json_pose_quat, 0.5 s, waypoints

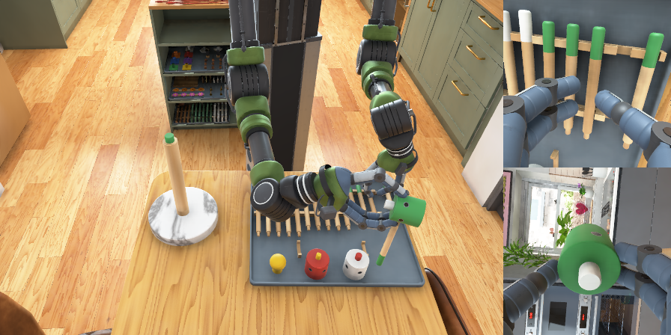R 718 -109 1213, 60 80 -6, 13 -17 -98, 42, tips 0 -29 145, 12 30 146, -12 30 146. L 525 20 1010, -7 -21 -98, 31 92 -22, 13, tips 0 16 145, 12 -15 147, -12 -15 147. Base. Camera 1083 -509 1762, -68 23 -69, 31 95 0
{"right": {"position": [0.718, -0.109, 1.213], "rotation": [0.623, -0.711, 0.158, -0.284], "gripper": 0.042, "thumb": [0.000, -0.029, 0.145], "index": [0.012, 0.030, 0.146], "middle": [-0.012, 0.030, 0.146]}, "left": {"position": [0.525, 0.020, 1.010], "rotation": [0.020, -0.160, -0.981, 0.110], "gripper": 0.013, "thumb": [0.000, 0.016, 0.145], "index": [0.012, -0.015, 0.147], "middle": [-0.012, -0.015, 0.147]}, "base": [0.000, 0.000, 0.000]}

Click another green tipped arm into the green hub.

{"right": {"position": [0.719, -0.108, 1.213], "rotation": [0.624, -0.711, 0.158, -0.284], "gripper": 0.028, "thumb": [0.000, 0.000, 0.134], "index": [0.012, 0.004, 0.138], "middle": [-0.012, 0.005, 0.138]}, "left": {"position": [0.525, 0.019, 1.007], "thumb": [0.000, 0.015, 0.145]}}
